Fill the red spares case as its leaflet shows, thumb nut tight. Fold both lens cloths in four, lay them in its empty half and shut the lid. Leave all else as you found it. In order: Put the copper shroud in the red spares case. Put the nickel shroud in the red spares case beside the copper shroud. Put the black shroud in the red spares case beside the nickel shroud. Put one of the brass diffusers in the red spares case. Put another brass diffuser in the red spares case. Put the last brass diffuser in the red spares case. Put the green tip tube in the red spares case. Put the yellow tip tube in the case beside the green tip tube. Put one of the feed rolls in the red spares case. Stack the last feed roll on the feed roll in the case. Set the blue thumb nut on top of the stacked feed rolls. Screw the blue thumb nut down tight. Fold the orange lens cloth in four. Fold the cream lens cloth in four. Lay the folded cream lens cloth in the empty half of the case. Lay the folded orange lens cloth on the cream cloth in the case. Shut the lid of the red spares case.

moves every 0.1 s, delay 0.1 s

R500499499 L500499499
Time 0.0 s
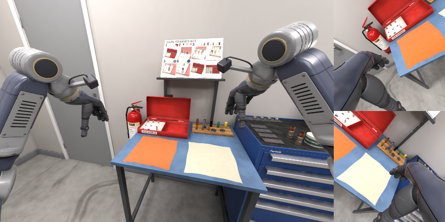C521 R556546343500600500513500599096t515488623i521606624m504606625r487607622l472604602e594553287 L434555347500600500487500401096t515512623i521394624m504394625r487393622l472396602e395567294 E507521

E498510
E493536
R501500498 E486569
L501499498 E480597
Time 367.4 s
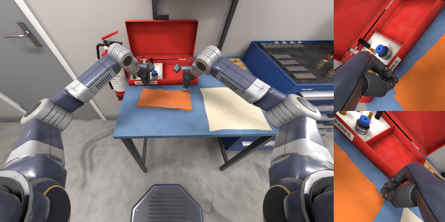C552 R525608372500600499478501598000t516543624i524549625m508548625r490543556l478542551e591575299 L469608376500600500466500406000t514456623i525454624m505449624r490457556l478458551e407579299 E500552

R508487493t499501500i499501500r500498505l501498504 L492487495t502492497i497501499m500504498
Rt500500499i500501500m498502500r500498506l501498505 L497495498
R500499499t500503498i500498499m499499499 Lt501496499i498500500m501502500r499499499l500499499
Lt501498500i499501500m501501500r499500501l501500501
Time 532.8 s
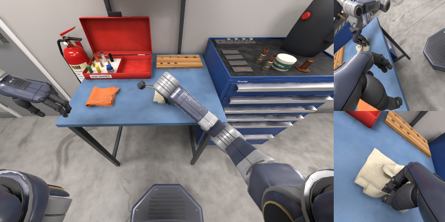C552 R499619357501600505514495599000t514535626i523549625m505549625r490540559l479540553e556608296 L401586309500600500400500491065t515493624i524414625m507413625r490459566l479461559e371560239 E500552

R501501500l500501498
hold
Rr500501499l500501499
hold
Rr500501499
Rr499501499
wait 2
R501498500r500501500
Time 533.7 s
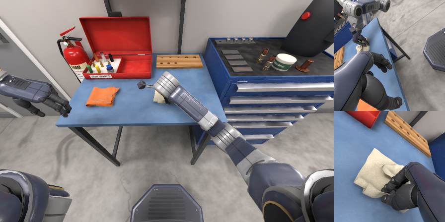C552 R499619357501600505514495599000t515535626i523549625m505549625r490542556l478542551e556608296 L401586309500600500400500491065t515493624i524414625m507413625r490459566l479461559e371560239 E500552

R501496500
R501495500
R501494500
R501493500
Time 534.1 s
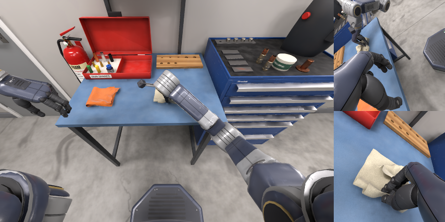C552 R499618357501600505514495599000t515535626i523548625m505549625r490543556l478542551e555607296 L401586308500600500400500491065t515493624i524414625m507413625r490459566l479461559e371560238 E500552

R501493500
R501491501
R501488502
R501486502
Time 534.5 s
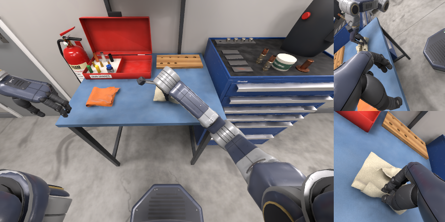C552 R499614358501600505514495599000t515535626i523548625m505549625r490543556l478542551e555605297 L401586308500600500400500491065t515493624i524414625m507413625r490459566l479461559e371560238 E500552

R502486503
R502487503
R502488502
R501492501
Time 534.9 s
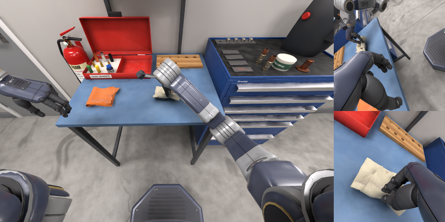C552 R499608359501600505514495599000t515535626i523548625m505549625r490543556l478542551e554602300 L401586308500600500400500491065t515493624i524414625m507413625r490459566l479461559e371560238 E500552

hold
hold
hold
R501495500
R502491502
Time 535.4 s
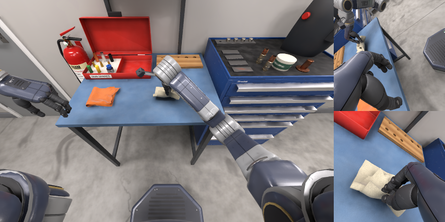C552 R499606360501600505514495599000t515535626i523548625m505549625r490543556l478542551e553600301 L401586308500600500400500491065t515493624i524414625m507413625r490459566l479461559e371560238 E500552

R502489503
R501489504
R501489503
R502489503
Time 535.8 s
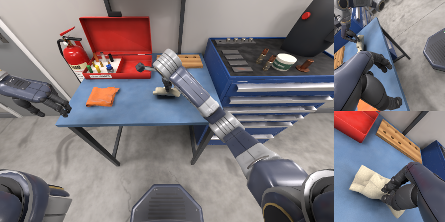C552 R499603362501600505514495599000t515535626i523548625m505549625r490543556l478542551e552598302 L401586308500600500400500491065t515493624i524414625m507413625r490459566l479461559e371560238 E500552

R502489503
R502489503
R502489503
R501489503
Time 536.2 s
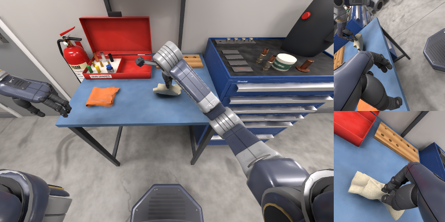C552 R500598363501600505514495599000t515535626i523548625m505549625r490543556l478542551e552595304 L401586308500600500400500491065t515493624i524414625m507413625r490459566l479461559e371560238 E500552

hold
R501497500
hold
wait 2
R501495500
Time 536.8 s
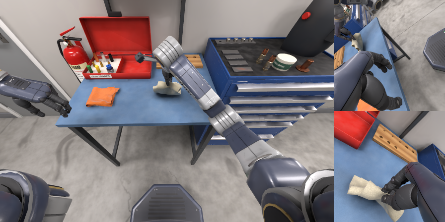C552 R500596364501600505514495599000t515535626i523548625m505549625r490543556l478542551e551593305 L401586308500600500400500491065t515493624i524414625m507413625r490459566l479461559e371560238 E500552

R501490501
R501488501e500490505
R502488501
R502488502
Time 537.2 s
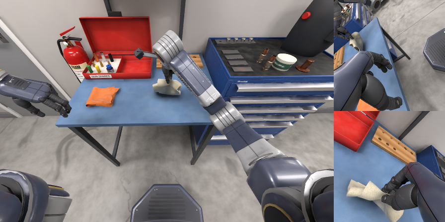C552 R500591365501600505514495599000t515535626i523548625m505549625r490543556l478542551e551589307 L401585308500600500400500491065t515493624i524414625m507413625r490459566l479461559e371560238 E500552

R501488502
R501488502
R501488502
R500488501
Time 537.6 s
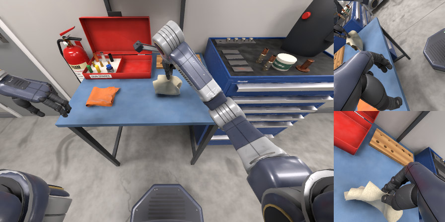C552 R500586367501600505514495599000t515535626i523548625m505549625r490543556l478542551e550586309 L401585308500600500400500491065t515493624i524414625m507413625r490459566l479461559e371560238 E500552

R499488500501499501500
R499488500501498500500
R499489500500498500500
R498489500
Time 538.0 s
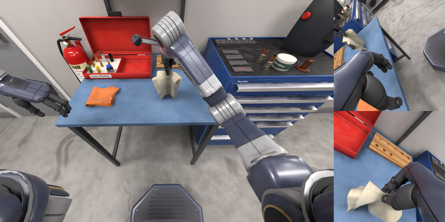C552 R499582367501600506512494599000t515535626i523548625m505549625r490543556l478542551e549583309 L401585308500600500400500491065t515493624i524414625m507413625r490459566l479461559e371560238 E500552

R498488500500499500500
R498488499500498500500
R499489499
R500494499500499500500
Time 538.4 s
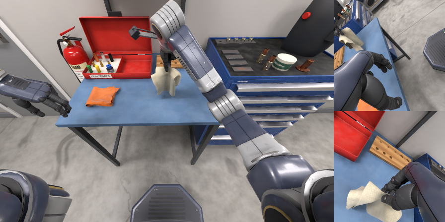C552 R498577367501600505510495599000t515535626i523548625m505549625r490543556l478542551e547579310 L401585308500600500400500491065t515493624i524414625m507413625r490459566l479461559e371560238 E500552

hold
hold
hold
R501499499
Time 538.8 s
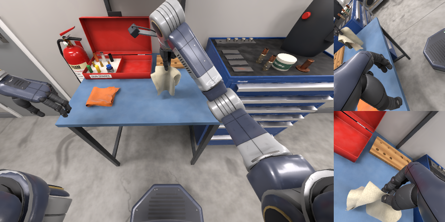C552 R498576367501600505510495599000t515535626i523548625m505549625r490543556l478542551e547578311 L401585308500600500400500491065t515493624i524414625m507413625r490459566l479461559e371560238 E500552

hold
hold
hold
hold
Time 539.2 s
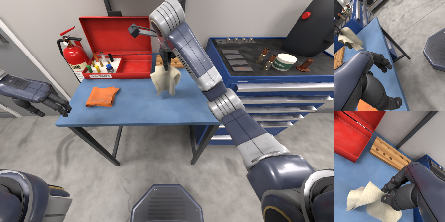C552 R498576367501600505510495599000t515535626i523548625m505549625r490543556l478542551e547578311 L401585308500600500400500491065t515493624i524414625m507413625r490459566l479461559e371560238 E500552

hold
hold
hold
R500499498500493500500
R498499496500486500500
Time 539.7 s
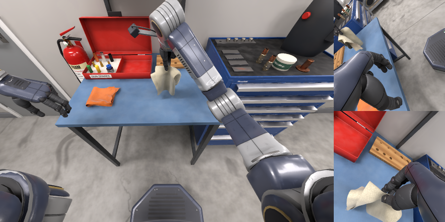C552 R498576367501600505508495600000t515535626i523548625m505549625r490543556l478542551e547578311 L401585308500600500400500491065t515493624i524414625m507413625r490459566l479461559e371560238 E500552

R498499495500484500500
R498500495500484500500
R497500496500484500500
R497499496499484500500e508502499
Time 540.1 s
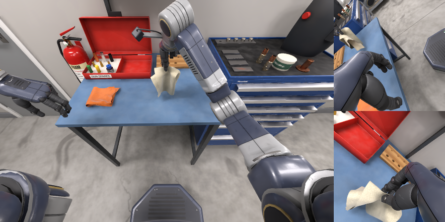C552 R496576366500600505484495599000t515535626i523548625m505549625r490543556l478542551e549580310 L401585308500600500400500491065t515493624i524414625m507413625r490459566l479461559e371560238 E500552

R497499496499484500500e507500500
R498499496500485500500e506500500
R498499495500484500500
R497499495500484500500
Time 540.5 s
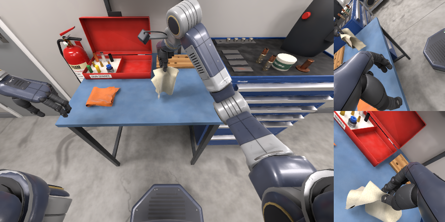C552 R494576365500600504462496592000t515535626i523548625m505549625r490543556l478542551e552581310 L401585308500600500400500491065t515493624i524414625m507413625r490459566l479461559e371560238 E500552

R497500496499484500500
R498500496499484500500
R498499496500485500500
R497499495500485500500
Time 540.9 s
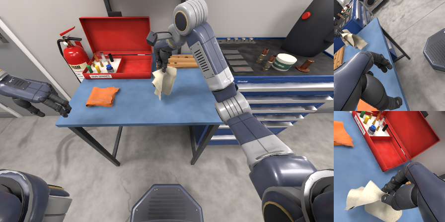C552 R493577363499600503440497580000t515535626i523548625m505549625r490543556l478542551e554581310 L401586308500600500400500491065t515493624i524414625m507413625r490459566l479461559e371560238 E500552

R497499495499484500500
R497499496499484500500
R497499496500484500500
R498499495500484500500
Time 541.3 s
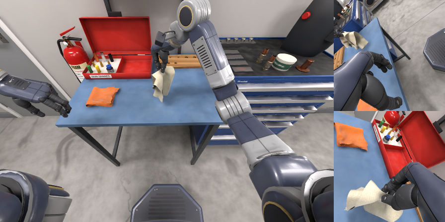C552 R491577362499600502423498564000t515535626i523548625m505549625r490543556l478542551e553581310 L401586308500600500400500491065t515493624i524414625m507413625r490459566l479461559e371560238 E500552

R498499495500484500500
R497499496500484500500
R497500496499484500500
R497500496499485500500
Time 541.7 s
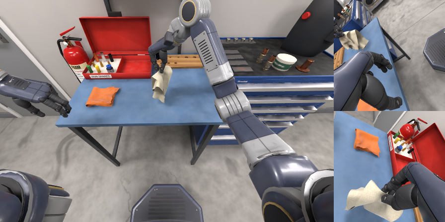C552 R489576360499600502410498543000t515535626i523548625m505549625r490543556l478542551e552579310 L401586308500600500400500491065t515493624i524414625m507413625r490459566l479461559e371560238 E500552

R498499495500485500500
R498499495500484500500
R497499495499484500500
R497499496499484500500
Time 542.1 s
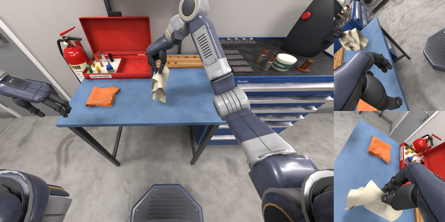C552 R488577358499600500402499520000t515535626i523548625m505549625r490543556l478542551e550577311 L401586308500600500400500491065t515493624i524414625m507413625r490459566l479461559e371560238 E500552

R497500496500484500500
R498500496500485500500
R499499496500491500500
hold
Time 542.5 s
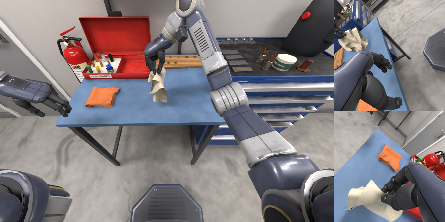C552 R486577357499600500400499497000t515535626i523548625m505549625r490543556l478542551e547572312 L401586308500600500400500491065t515493624i524414625m507413625r490459566l479461559e371560238 E500552

hold
hold
hold
hold
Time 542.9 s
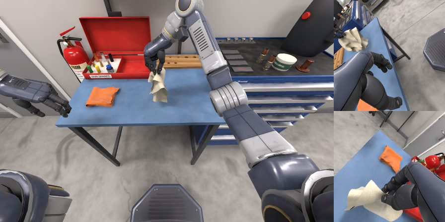C552 R486577357499600500400499497000t515535626i523548625m505549625r490543556l478542551e547572312 L401585308500600500400500491065t515493624i524414625m507413625r490459566l479461559e371560238 E500552

hold
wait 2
R497499496500507500500
R493499493500513500500
R491500492500516500500
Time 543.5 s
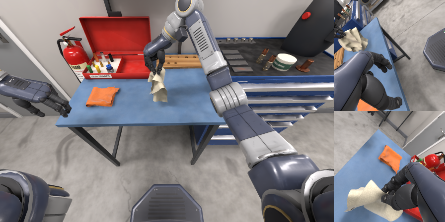C552 R486576356499600500400499501000t515535626i523548625m505549625r490543556l478542551e547573312 L401586308500600500400500491065t515493624i524414625m507413625r490459566l479461559e371560238 E500552

R491500492500516500500e502509498
R490500491500516500500e501508498
R491499491500516500500e499507498
R491500492500515500500
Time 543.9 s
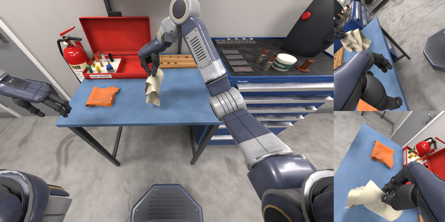C552 R481577353499600500403500525000t515535626i523548625m505549625r490543556l478542551e547578311 L401586308500600500400500491065t515493624i524414625m507413625r490459566l479461559e371560238 E500552

R491500492500515500500
R490499491500516500500
R491499491500516500500
R491500492500516500500
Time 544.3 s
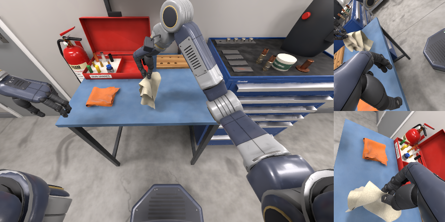C552 R477577350499600500412500547000t514536625i523548625m505548625r490543556l478542551e546580310 L401586308500600500400500491065t515493624i524414625m507413625r490459566l479461559e371560238 E500552

R491500492500516500500
R491499492500516500500
R491499492501515500500
R490499492501515500500
